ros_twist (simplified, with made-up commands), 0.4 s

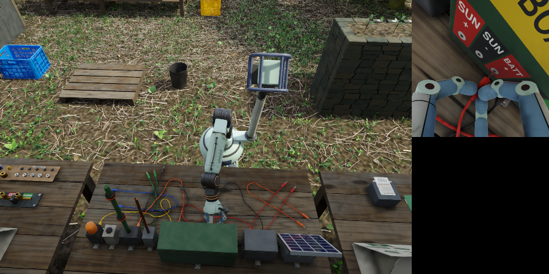R 673 -54 41, 59 10 -80, 27 -96 8, 6, tips 0 -14 133, 5 3 127, -10 8 133. Base. Camera 1261 -80 1359, -67 -2 -74, -3 100 0

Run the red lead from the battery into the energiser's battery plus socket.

twist: {linear: {x: 0.020, y: -0.001, z: -0.001}, angular: {x: 0.00, y: -0.01, z: 0.00}}
gripper: {position: 0.000}
thumb: {thumb_x: 0.000, thumb_y: 0.000, thumb_z: 0.000}
index: {index_x: 0.000, index_y: 0.000, index_z: 0.000}
middle: {middle_x: 0.000, middle_y: 0.000, middle_z: 0.000}
cmd_vel: {linear: {x: 0.000, y: 0.000}, angular: {z: 0.000}}
